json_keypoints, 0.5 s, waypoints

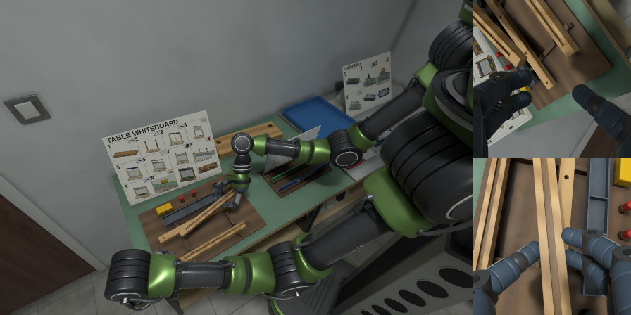R 509 206 123, 27 51 -82, 96 -18 21, 16, tips 0 -17 145, 12 17 146, -12 17 146. L 473 496 180, 29 -54 -79, -21 77 -61, 37, tips 0 28 145, 12 -27 146, -12 -27 146. Base. Camera 183 557 874, 40 -55 -73, -80 -60 1
{"right": {"points": [476.7, 144.9, 220.9, 491.5, 208.8, 118.8, 526.6, 202.5, 126.4], "thumb": [0.0, -17.0, 144.6], "index": [11.5, 16.7, 146.4], "middle": [-11.5, 16.5, 146.4]}, "left": {"points": [438.2, 561.0, 274.3, 466.9, 517.8, 162.4, 479.3, 473.9, 197.2], "thumb": [0.0, 28.0, 145.3], "index": [11.5, -26.6, 146.1], "middle": [-11.5, -26.6, 146.1]}, "base": [0.0, 0.0, 0.000]}

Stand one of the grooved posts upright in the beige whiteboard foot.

{"right": {"points": [534.7, 63.5, 261.8, 575.5, 122.3, 164.9, 592.0, 128.2, 177.8], "thumb": [0.0, -2.0, 138.4], "index": [11.5, 4.0, 141.5], "middle": [-11.5, 3.9, 141.5]}, "left": {"points": [438.4, 561.2, 274.2, 467.1, 518.1, 162.2, 479.4, 474.1, 197.1], "thumb": [0.0, 28.3, 145.3], "index": [11.5, -26.9, 146.2], "middle": [-11.5, -26.9, 146.2]}, "base": [0.0, 0.1, 0.001]}
